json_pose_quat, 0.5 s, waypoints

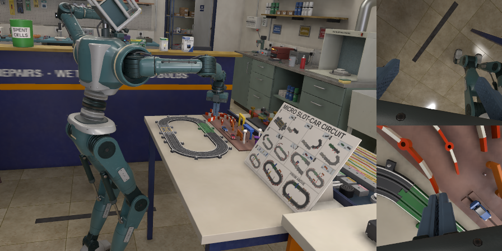R 555 -247 68, 0 0 -100, 56 -83 0, 3. L 327 445 320, 0 0 -100, 0 -100 0, 110. Base. Camera -694 -1444 581, 62 71 -33, 76 -64 6
{"right": {"position": [0.555, -0.247, 0.068], "rotation": [0.000, 0.957, 0.291, 0.002], "gripper": 0.003}, "left": {"position": [0.327, 0.445, 0.320], "rotation": [0.000, 1.000, 0.001, 0.000], "gripper": 0.110}, "base": [0.000, 0.000, 0.000]}

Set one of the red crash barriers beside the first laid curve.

{"right": {"position": [0.441, -0.303, 0.069], "rotation": [0.002, 1.000, -0.003, 0.001], "gripper": 0.000}, "left": {"position": [0.326, 0.445, 0.320]}}
